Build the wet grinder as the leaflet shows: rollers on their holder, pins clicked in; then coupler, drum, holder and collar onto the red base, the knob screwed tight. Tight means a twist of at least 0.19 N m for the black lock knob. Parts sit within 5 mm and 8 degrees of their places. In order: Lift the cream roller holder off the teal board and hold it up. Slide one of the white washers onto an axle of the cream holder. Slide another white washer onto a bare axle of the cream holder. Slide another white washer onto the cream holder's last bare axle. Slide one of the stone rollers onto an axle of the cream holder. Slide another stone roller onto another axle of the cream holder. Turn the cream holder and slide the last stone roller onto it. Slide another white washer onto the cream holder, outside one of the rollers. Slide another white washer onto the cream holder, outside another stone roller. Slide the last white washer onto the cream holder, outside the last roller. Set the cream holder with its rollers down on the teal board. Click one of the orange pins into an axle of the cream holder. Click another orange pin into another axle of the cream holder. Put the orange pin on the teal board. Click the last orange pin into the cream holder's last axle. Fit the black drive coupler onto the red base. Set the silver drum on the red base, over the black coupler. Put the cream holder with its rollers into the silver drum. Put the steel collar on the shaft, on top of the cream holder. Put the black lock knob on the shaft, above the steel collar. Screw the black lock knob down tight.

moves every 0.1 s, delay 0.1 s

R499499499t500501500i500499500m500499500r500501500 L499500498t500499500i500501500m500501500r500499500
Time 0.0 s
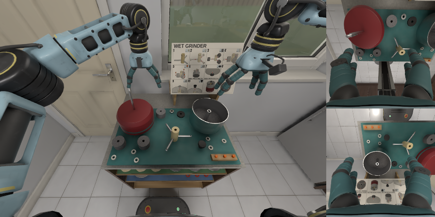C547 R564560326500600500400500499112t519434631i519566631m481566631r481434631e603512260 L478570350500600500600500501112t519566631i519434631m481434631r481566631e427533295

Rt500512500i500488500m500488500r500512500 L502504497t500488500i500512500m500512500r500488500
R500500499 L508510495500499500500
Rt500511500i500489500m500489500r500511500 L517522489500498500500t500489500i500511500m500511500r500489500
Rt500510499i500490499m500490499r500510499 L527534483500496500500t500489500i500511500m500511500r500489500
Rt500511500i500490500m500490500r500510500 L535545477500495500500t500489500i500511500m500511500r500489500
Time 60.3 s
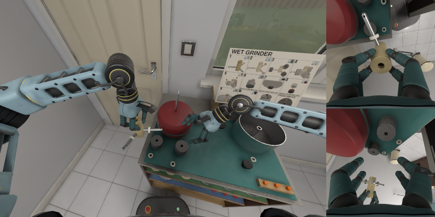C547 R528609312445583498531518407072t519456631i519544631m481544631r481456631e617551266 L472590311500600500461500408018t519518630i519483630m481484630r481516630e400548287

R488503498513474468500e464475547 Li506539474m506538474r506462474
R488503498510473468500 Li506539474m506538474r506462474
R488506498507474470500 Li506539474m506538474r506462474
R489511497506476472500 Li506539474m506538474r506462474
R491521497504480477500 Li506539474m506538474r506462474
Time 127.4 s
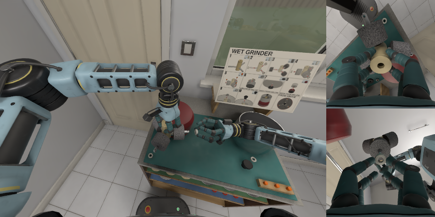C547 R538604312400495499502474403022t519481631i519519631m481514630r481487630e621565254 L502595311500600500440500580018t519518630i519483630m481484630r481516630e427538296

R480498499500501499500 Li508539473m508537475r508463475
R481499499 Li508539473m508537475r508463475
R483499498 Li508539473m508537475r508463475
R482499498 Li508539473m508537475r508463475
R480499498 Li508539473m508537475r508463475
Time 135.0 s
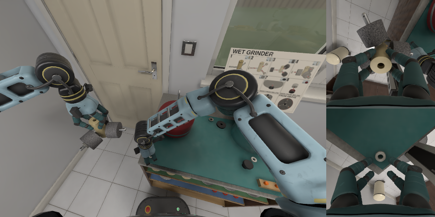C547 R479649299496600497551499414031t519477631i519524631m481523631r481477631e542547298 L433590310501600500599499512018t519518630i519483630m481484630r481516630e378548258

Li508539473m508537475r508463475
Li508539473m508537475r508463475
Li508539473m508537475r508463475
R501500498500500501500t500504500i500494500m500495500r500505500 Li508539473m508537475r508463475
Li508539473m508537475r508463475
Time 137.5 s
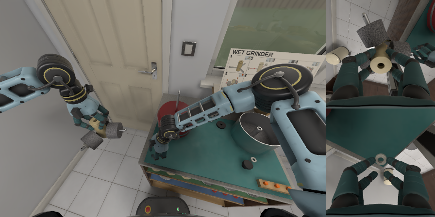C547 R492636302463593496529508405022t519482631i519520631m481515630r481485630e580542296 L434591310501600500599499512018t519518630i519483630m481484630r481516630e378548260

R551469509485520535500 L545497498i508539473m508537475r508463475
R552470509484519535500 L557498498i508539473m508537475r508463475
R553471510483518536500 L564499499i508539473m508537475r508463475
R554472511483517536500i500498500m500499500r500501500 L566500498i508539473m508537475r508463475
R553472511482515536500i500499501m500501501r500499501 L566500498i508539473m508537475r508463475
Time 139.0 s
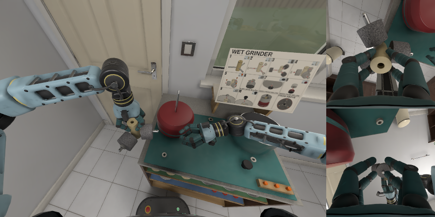C547 R522616309408539497494478403022t519481631i519519632m481518631r481482631e620564259 L468593310500600500599500512018t519518630i519483630m481484630r481516630e396545283

R483509494504497481500 L474491498i508539473m508537475r508463475
R475513492505496473500r500499500 L464489498i508539473m508537475r508463475
R470516492506496467500 L457488498i508539473m508537475r508463475
R468517492507495463500 L456489498i508539473m508537475r508463475
R468518492508495462500 L464490498i508539473m508537475r508463475
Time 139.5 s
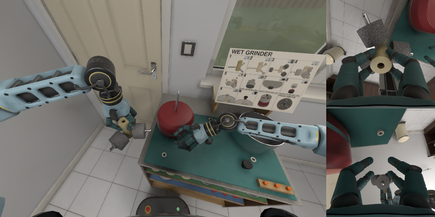C547 R514622307424565496493485401030t519477631i519523631m481524631r481476631e613556272 L456591310500600501599500512018t519518630i519483630m481484630r481516630e387547274

R468519493508495461500e429450565 L474491497i508539473m508537475r508463475
R469520493507495460500e413455561 L485492497i508539473m508537475r508463475
R469521493506494461500e402466552 Li508539473m508537475r508463475
R471522492505494464500 Li508539473m508537475r508463475
R474522492505495469500 Li508539473m508537475r508463475
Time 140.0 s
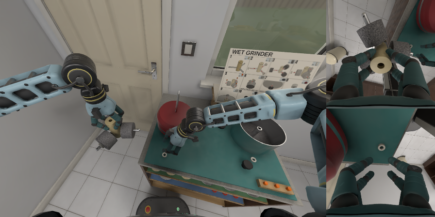C547 R502631304469595497497496400030t519477631i519523631m481524631r481477631e581541295 L448590310500600500599500512018t519518630i519483630m481484630r481516630e384547269

R480519493503496478500 Li508539473m508537475r508463475
R487514494502497486500 Li508539473m508537475r508463475
R494508496 Li508539473m508537475r508463475
R499504497501499497500 Li508539473m508537475r508463475
Li508539473m508537475r508463475
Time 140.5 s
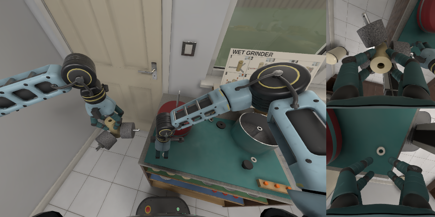C547 R496638303494600499501500400030t519477631i519523631m481524631r481477631e564541299 L448590310500600500599500512018t519518630i519483630m481484630r481516630e384547269

R501500498 Li508539473m508537475r508463475
Li508539473m508537475r508463475
Li508539473m508537475r508463475
Li508539473m508537475r508463475
Li508539473m508537475r508463475
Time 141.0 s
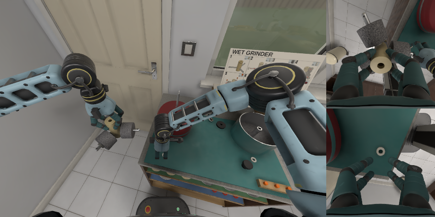C547 R496638302495600500502500400030t519477631i519523631m481524631r481477631e563541299 L448590310500600500599500512018t519518630i519483630m481484630r481516630e384547269

R502503498 Li508539473m508537475r508463475
R502509498 Li508539473m508537475r508463475
R502516498 Li508539473m508537475r508463475
R502524498 Li508539473m508537475r508463475
R502527498 Li508539473m508537475r508463475
R502525498 Li508539473m508537475r508463475
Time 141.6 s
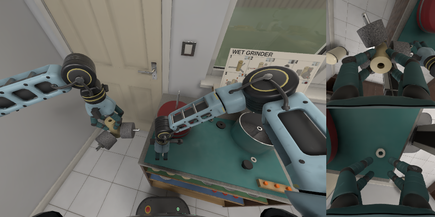C547 R496643302495600500502500400030t519477631i519523631m481524631r481477631e562544300 L448590310500600500599500512018t519518630i519483630m481484630r481516630e384547269

R502519498 Li508539473m508537475r508463475
R501513498 Li508539473m508537475r508463475
R501508498 Li508539473m508537475r508463475
Li508539473m508537475r508463475
Li508539473m508537475r508463475
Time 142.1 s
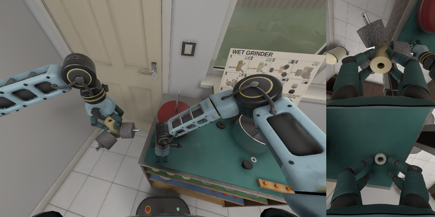C547 R496651302495600500502500400030t519477631i519523631m481524631r481477631e560549300 L448590310500600500599500512018t519518630i519483630m481484630r481516630e384547269

Rt500505500i500494500m500494500r500505500 Li508539473m508537475r508463475
Ri500495500 Li508539473m508537475r508463475
Li508539473m508537475r508463475
Rt500504500i500494500m500496500r500505500 Li508539473m508537475r508463475
Rt500502500i500495499m500497499r500503500 Li508539473m508537475r508463475
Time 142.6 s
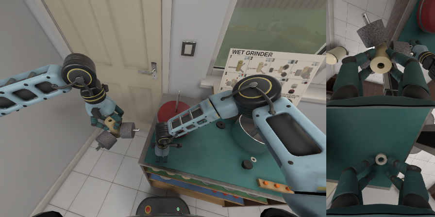C547 R496651302495600499501500400024t519482631i519522632m481518631r481481631e560549301 L448590310500600500599500512018t519518630i519483630m481484630r481516630e384547270

Rm500497499 Li508539473m508537475r508463475
Rt500502499i500494498m500497499r500502499 Li508539473m508537475r508463475
Li508539473m508537475r508463475
Li508539473m508537475r508463475
R501500500501500500500i500494499 Li508539473m508537475r508463475
Rt500501500 Li508539473m508537475r508463475
Li508539473m508537475r508463475
Li508539473m508537475r508463475
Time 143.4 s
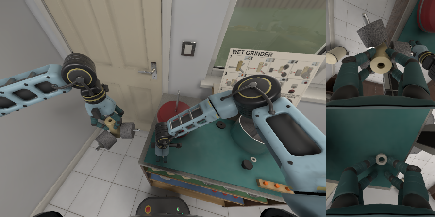C547 R496651302495600500501500400023t519483631i519522631m481515630r481485630e559549301 L448590310500600500599500512018t519518630i519483630m481484630r481516630e384547270

R502497499501500501500 Li508539473m508537475r508463475
R503491499501501502500 Li508539473m508537475r508463475
R507482500500503505500 L502494498i508539473m508537475r508463475
R512472501498507510500 Li508539473m508537475r508463475
R521468503497512518500e555485489 Li508539473m508537475r508463475
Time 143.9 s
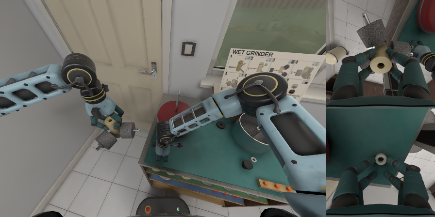C547 R497648302492600500499500400022t519482631i519520631m481515630r481485630e562547300 L448590310500600500599500512018t519518630i519483630m481484630r481516630e384547269

R528467505496517525500 Li508539473m508537475r508463475
R533468506494520531500e593505467 L506494498i508539473m508537475r508463475
R536469507492522534500e598523454 L512495499i508539473m508537475r508463475
R538470507489521535500 L524496499i508539473m508537475r508463475
R539470509487520535500 L537498499i508539473m508537475r508463475
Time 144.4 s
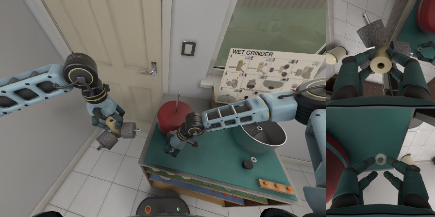C547 R507635305457590499477488403022t519482631i519520631m481515630r481485630e591545291 L450590310500600500599500512018t519518630i519483630m481484630r481516630e385547270

R539471509485519535500 L549499499i508539473m508537475r508463475e532493534
R538471509484519535500 L557500498i508539473m508537475r508463475e540494538
R539472509483518536500 L561500498500500500500i508539473m508537475r508463475e545493538
R539472510482517536500 L562501498i508539473m508537475r508463475e549495536
R538471510481514537500 L562501498i508539473m508537475r508463475e550495532
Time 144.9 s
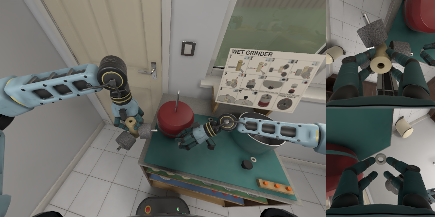C547 R520623309420560498467454418022t519482631i519520631m481515630r481485630e617558266 L469592310499600500599501512018t519518630i519483630m481484630r481516630e396545283

R537471510480512537500 L562501499i508539473m508537475r508463475e554497529
R535471510480510537500 L560501499i508539473m508537475r508463475e553496524
R534471510480508536500 L559500499500500499500i508539473m508537475r508463475e554497520
R529474509482506532500 L551499498i508539473m508537475r508463475e549498515
R523480507486504525500 L540498498i508539473m508537475r508463475e539499510
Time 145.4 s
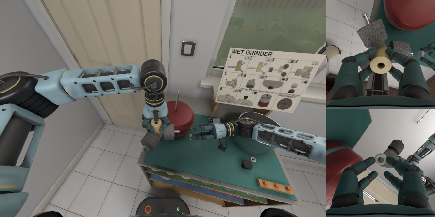C547 R534611313401516501487421440022t519482631i519519631m481514630r481485630e621564254 L494595311499600499599501512018t519518630i519483630m481484630r481516630e417544295

R515486504491503517500 L525497498i508539473m508537475r508463475e524498505
R507492501495501510500 L512496498i508539473m508537475r508463475e512498502
Li508539473m508537475r508463475e506499501
R499497499499500502500 Li508539473m508537475r508463475
Li508539473m508537475r508463475
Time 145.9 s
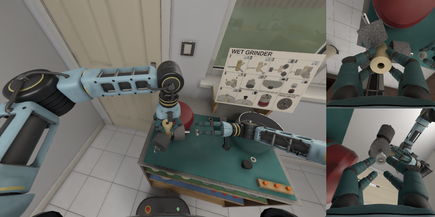C547 R539606315400497503501414449022t519482631i519520631m481514630r481485630e621566255 L502595310500600499599500512018t519518630i519483630m481484630r481516630e427544297

Li508539473m508537475r508463475
Li508539473m508537475r508463475
Li508539473m508537475r508463475
R498499498 L498495498i508539473m508537475r508463475
R496499497 L496495498i508539473m508537475r508463475
Li508539473m508537475r508463475
Li508539473m508537475r508463475
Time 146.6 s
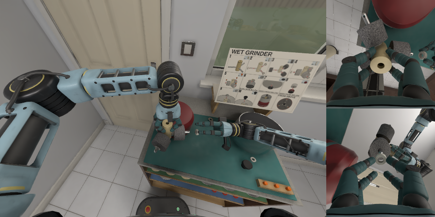C547 R539606315400497503501414449022t519482631i519520631m481514630r481485630e621566255 L502596310500600499599500512018t519518630i519483630m481484630r481516630e427544297

Li508539473m508537475r508463475
Li508539473m508537475r508463475
Li508539473m508537475r508463475
Li508539473m508537475r508463475
R495499498500501499500 Li508539473m508537475r508463475
R490499498500501497500 Li508539473m508537475r508463475
R484499498500502496500 Li508539473m508537475r508463475
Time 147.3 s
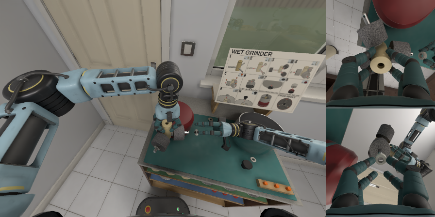C547 R538606315400497503501414450022t519482631i519520631m481514630r481485630e621566254 L502596310500600499599500512018t519518630i519483630m481484630r481516630e426544297

R480499499 Li508539473m508537475r508463475
R480499499500501497500 Li508539473m508537475r508463475
R482499499 Li508539473m508537475r508463475
R482499498 Li508539473m508537475r508463475
R481499498 Li508539473m508537475r508463475
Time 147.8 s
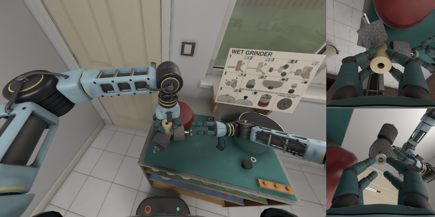C547 R531607315400501505497414450022t519482631i519520631m481514630r481485630e620566256 L502596310500600499599500512018t519518630i519483630m481484630r481516630e426544297

R481499498 Li508539473m508537475r508463475
R484498498 Li508539473m508537475r508463475
R489499498 Li508539473m508537475r508463475
Li508539473m508537475r508463475
R497499498 Li508539473m508537475r508463475
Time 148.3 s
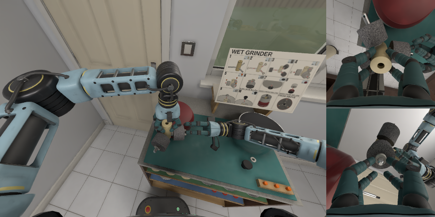C547 R525607315400501505497414450022t519482631i519520631m481514630r481485630e619568258 L502596310500600499599500512018t519518630i519483630m481484630r481516630e427544297

Li508539473m508537475r508463475
Li508539473m508537475r508463475
Li508539473m508537475r508463475
Ri500498499 Li508539473m508537475r508463475
Rt500501500i500499500 Li508539473m508537475r508463475
R499500498t500499500i500501500m500501500r500499500 Li508539473m508537475r508463475
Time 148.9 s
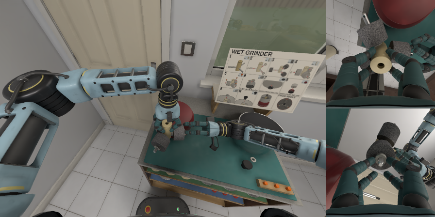C547 R525607315400501505496414450022t519482631i519520631m481514630r481485630e619568258 L502596310500600499599500512018t519518630i519483630m481484630r481516630e426544297

Rt500496500i500503500m500504500r500496500 Li508539473m508537475r508463475
Rt500495500i500505500m500506500r500495500 Li508539473m508537475r508463475
Rm500505500r500495500 Li508539473m508537475r508463475
Li508539473m508537475r508463475
Li508539473m508537475r508463475
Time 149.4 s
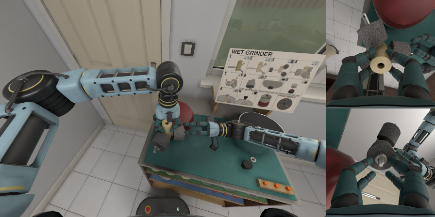C547 R525607315400501505497414450031t519477631i519524631m481519630r481480630e619568258 L502596310500600499599500512018t519518630i519483630m481484630r481516630e426544297

Li508539473m508537475r508463475
Li508539473m508537475r508463475
Li508539473m508537475r508463475
Li508539473m508537475r508463475
R503499498 Li508539473m508537475r508463475
R514499498 Li508539473m508537475r508463475
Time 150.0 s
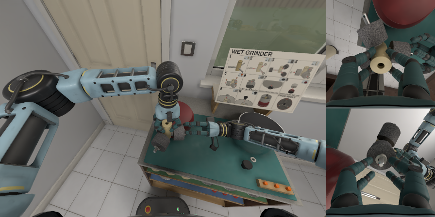C547 R525607315400501505497414450032t519476631i519525631m481520630r481479630e619568258 L502596310500600499599500512018t519518630i519483630m481484630r481516630e426544297

R528499497500500497500i500499500m500502500r500499500 L499495498500501500500i508539473m508537475r508463475
R546500494498500491500r500498501 L499494498500505500500i508539473m508537475r508463475
R561501490496500483500t500502499i500498499m500500501r500499500 L500494498500512500500i508539473m508537475r508463475
R570502484493500474500t500505498i500493498m500494499r500505499 L499494498500522500500i508539473m508537475r508463475
R574503480491500466500t500501499i500498499m500500501r500500501 L499494498501531500500i508539473m508537475r508463475
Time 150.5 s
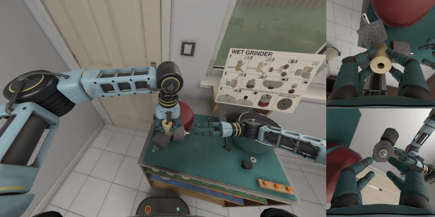C547 R543608312401516505483413453029t519478631i519523631m481521631r481479630e624561247 L502596310500600499600500501018t519518630i519483630m481484630r481516630e427545297

R575505478490501461500t500504499i500494498m500496498r500505499 L498495498501537500500i508539473m508537475r508463475
R575506477490502458500t500498501i500501501m500503501r500498501 L498495498500541500500i508539473m508537475r508463475
R575506477490504456500t500499501 L498495499500543500500i508539473m508537475r508463475
R576506477490504456500r500497501 L499494499500544500500i508539473m508537475r508463475
R576506478491505455500e499493473 L499494499500544499500i508539473m508537475r508463475e501500500
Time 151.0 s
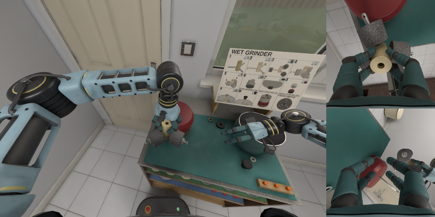C547 R571611305421562502442427464026t519478631i519521631m481520631r481479631e626555232 L502596311499600500588501453018t519518630i519483630m481484630r481516630e427546298

R576506477491505455500i500501500m500501500e498495478 L499494498500544499500i508539473m508537475r508463475e500500500
R575506477492506455500e498496481 L499495498500543499500i508539473m508537475r508463475e500501500
R573507477493507456500 L499495498500543500500i508539473m508537475r508463475e500500500
R568510479495507459500 L499495498500544500500i508539473m508537475r508463475e501500500
R560517481496506463500 L499494499500544500500i508539473m508537475r508463475e503502501
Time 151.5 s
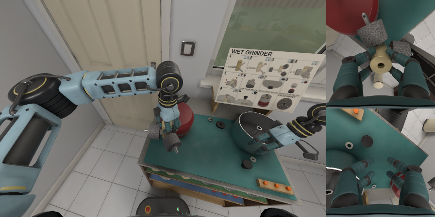C547 R605615296474597498406474477028t519478631i519522631m481522631r481478631e625551221 L502595311500600500540500408018t519518630i519483630m481484630r481516630e427547298

R544528486497504472500 L499494499500544500500i508539473m508537475r508463475e502503501
R529538490498502481500 L499494499500543500500i508539473m508537475r508463475e500501500
R515546494499501489500 L499495498500542500500i508539473m508537475r508463475e500501500
R506548497 L499495498500539500500i508539473m508537475r508463475e500501500
R501541498 L499494498500532500500i508539473m508537475r508463475e500499500
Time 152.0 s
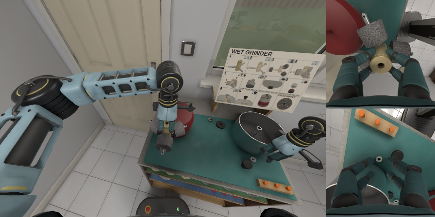C547 R618629292499600495402498482028t519478631i519522631m481522631r481478631e625551221 L502595311500600500487500401018t519518630i519483630m481484630r481516630e427548298

R499531498 L499495498500524500500i508539473m508537475r508463475e500500500
R499518498 Li508539473m508537475r508463475e501499500
R499508498 Li508539473m508537475r508463475
L499494498500502500500i508539473m508537475r508463475
Li508539473m508537475r508463475
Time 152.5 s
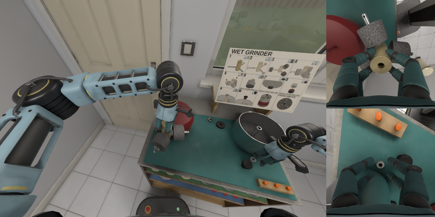C547 R618639292501600495402500482028t519478631i519522631m481522631r481478631e625552224 L502595311499600500461500408018t519518630i519483630m481484630r481516630e427548298

Li508539473m508537475r508463475
Li508539473m508537475r508463475
R499504499 Li508539473m508537475r508463475
R499513499 Li508539473m508537475r508463475
R500522499 Li508539473m508537475r508463475
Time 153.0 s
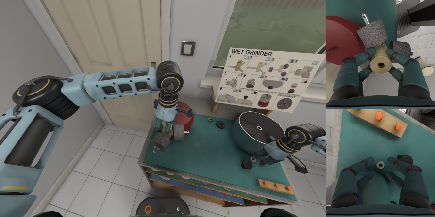C547 R618640292501600495402500482028t519478631i519522631m481522631r481478631e625552225 L502595311499600500461499408018t519518630i519483630m481484630r481516630e427548298

R500529499500500499500 Li508539473m508537475r508463475
R500528498 Li508539473m508537475r508463475
R499522498 Li508539473m508537475r508463475
R499513498 Li508539473m508537475r508463475
Li508539473m508537475r508463475
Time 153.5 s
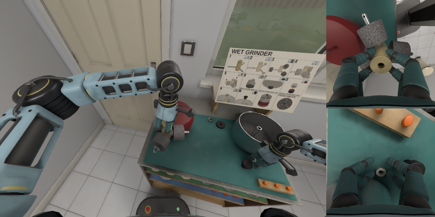C547 R618650292501600495402500482028t519478631i519522631m481522631r481478631e625554229 L502595311499600500461499408018t519518630i519483630m481484630r481516630e427548298

Li508539473m508537475r508463475
Li508539473m508537475r508463475
Li508539473m508537475r508463475
Rm500501500 Li508539473m508537475r508463475
Li508539473m508537475r508463475
